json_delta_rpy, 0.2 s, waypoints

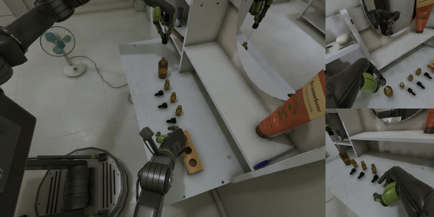R 499 55 55, -19 64 -74, 96 29 0, 17, tips 15 24 124, 15 69 125, 6 43 74, -10 40 66, -22 39 60. L 552 370 222, 2 -35 -94, -100 6 -4, 0, tips 15 -40 123, 16 -55 125, 7 -45 63, -10 -43 56, -22 -42 51. Base. Camera 428 -161 594, 13 50 -86, 98 -19 4

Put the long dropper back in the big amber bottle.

{"right": {"position": {"x": 0.2, "y": -0.2, "z": -0.2}, "thumb": {"thumb_x": 0.1, "thumb_y": -0.1, "thumb_z": 0.0}, "index": {"index_x": -0.1, "index_y": 0.3, "index_z": 0.0}, "middle": {"middle_x": 0.0, "middle_y": 0.0, "middle_z": 0.1}, "ring": {"ring_x": 0.0, "ring_y": 0.0, "ring_z": 0.1}, "little": {"little_x": 0.2, "little_y": 0.0, "little_z": 0.1}}, "left": {"position": {"x": -0.1, "y": 0.1, "z": 0.1}, "thumb": {"thumb_x": 1.2, "thumb_y": -11.8, "thumb_z": -4.0}, "index": {"index_x": 1.9, "index_y": 11.1, "index_z": -4.3}, "middle": {"middle_x": 0.0, "middle_y": 0.0, "middle_z": -0.2}, "ring": {"ring_x": -0.3, "ring_y": 0.6, "ring_z": 0.2}, "little": {"little_x": 0.7, "little_y": 0.9, "little_z": 0.5}}, "base": {"forward": 0.0, "left": 0.1, "turn_left": 0.0}}
